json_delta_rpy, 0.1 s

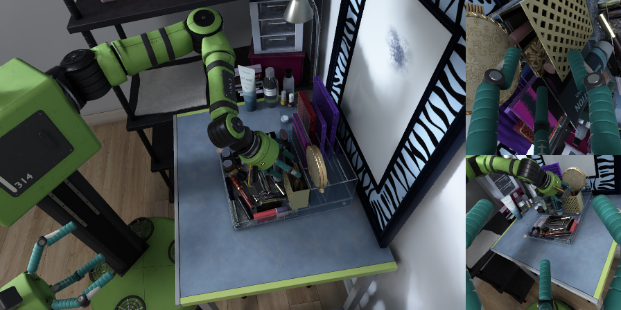R 412 -42 1131, 16 98 -7, 98 -15 14, 102. L 504 394 913, 42 42 -81, -52 -62 -59, 56. Camera 772 -22 1619, -46 41 -78, 78 61 -14

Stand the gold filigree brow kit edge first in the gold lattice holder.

{"left": {"position": {"x": -5.5, "y": -6.1, "z": 13.5}, "grip": 0.89}}
